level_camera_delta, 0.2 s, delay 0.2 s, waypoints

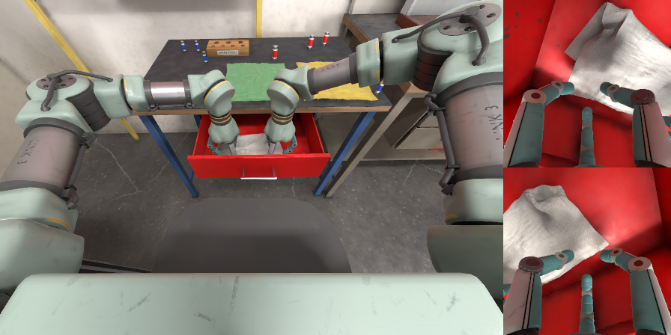R 82 483 403, 0 100 1, 50 0 -86, 46, tips 0 -31 146, 27 16 147, -27 15 146. L -91 483 402, 1 100 1, 49 -1 87, 46, tips 0 31 147, 27 -15 147, -27 -15 146. Base. Head 0 55. Camera 1188, -1 82 57, 100 1 0

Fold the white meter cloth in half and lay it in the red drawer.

R500500486500500500501t500500500i500500500m499501500 L500500486500500500501t500501500i500500500m500499500 B500501500
